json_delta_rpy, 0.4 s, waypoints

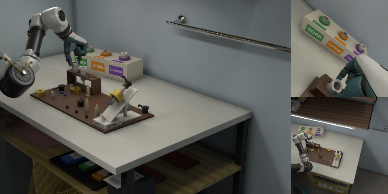R 482 -401 912, 0 -1 -100, 96 -28 0, 14, tips 15 24 124, 15 63 125, 7 44 71, -10 40 62, -21 39 56. Base. Camera -1131 -1425 1469, 86 38 -35, 40 -91 0

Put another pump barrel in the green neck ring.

{"arm": {"position": {"x": 1.9, "y": 0.3, "z": 58.2}, "rotation": {"roll": 0.1, "pitch": 0.0, "yaw": 0.0}, "grip": 0.00, "thumb": {"thumb_x": 0.8, "thumb_y": 11.5, "thumb_z": -2.7}, "index": {"index_x": 2.0, "index_y": -12.9, "index_z": -4.0}, "middle": {"middle_x": 0.1, "middle_y": 0.1, "middle_z": -5.0}, "ring": {"ring_x": 0.1, "ring_y": 0.0, "ring_z": -4.9}, "little": {"little_x": 0.1, "little_y": 0.8, "little_z": -3.8}}, "base": {"forward": -0.1, "left": -0.2, "turn_left": 0.0}}
